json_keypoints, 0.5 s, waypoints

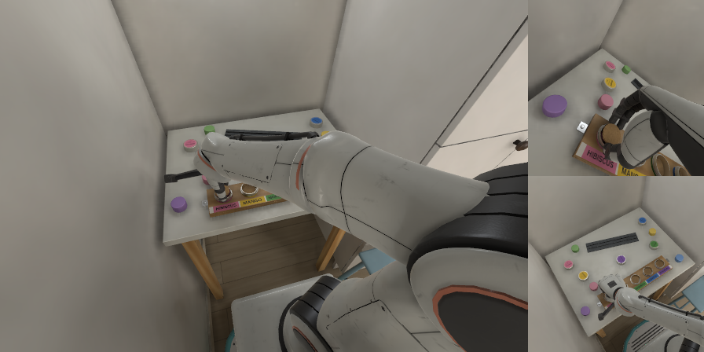R 486 154 57, -1 0 -100, 100 -5 -1, 41, tips 21 35 177, 34 98 178, 9 97 177, -14 60 79, -31 60 72. Camera 17 137 622, 65 -17 -74, -25 -97 0
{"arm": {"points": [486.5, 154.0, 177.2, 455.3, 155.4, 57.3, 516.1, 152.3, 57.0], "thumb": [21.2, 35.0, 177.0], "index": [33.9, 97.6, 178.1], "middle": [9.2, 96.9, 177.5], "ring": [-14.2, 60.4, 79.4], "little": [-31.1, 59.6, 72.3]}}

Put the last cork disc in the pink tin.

{"arm": {"points": [486.3, 153.8, 175.6, 450.8, 155.4, 55.9, 520.3, 151.8, 55.4], "thumb": [21.0, 30.5, 177.0], "index": [33.8, 101.8, 178.2], "middle": [9.2, 102.1, 177.0], "ring": [-14.3, 59.1, 79.6], "little": [-30.4, 59.1, 72.7]}}
